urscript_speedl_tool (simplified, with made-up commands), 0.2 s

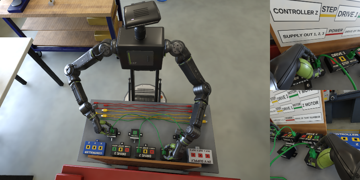R -245 1076 274, 76 64 -10, -5 -10 -99, 16, tips 17 26 124, 15 70 126, 6 44 66, -10 41 58, -22 40 53. L 107 1082 130, -67 74 5, 10 3 100, 15, tips 18 -26 124, 15 -68 125, 6 -43 66, -10 -42 58, -22 -40 53. Base. Camera 1137, -7 88 47, 100 8 0

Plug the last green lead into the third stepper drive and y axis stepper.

right: speedl(in_tool([0.007, 0.001, -0.117, 0.00, 0.00, 0.00]), a=5)
right: rq_move(213)
right: set_thumb([-0.002, 0.006, 0.000])
right: set_index([0.000, -0.015, 0.000])
right: set_middle([0.000, -0.002, 0.021])
right: set_ring([0.000, -0.003, 0.024])
right: set_little([-0.004, 0.000, 0.008])
left: speedl(in_tool([0.004, 0.001, -0.108, 0.00, 0.00, 0.00]), a=5)
left: rq_move(213)
left: set_thumb([0.000, 0.000, 0.000])
left: set_index([0.000, 0.000, 0.000])
left: set_middle([0.000, -0.007, 0.005])
left: set_ring([0.000, 0.003, 0.014])
left: set_little([0.004, 0.007, 0.012])
set_base([0.000, 0.000, 0.00])
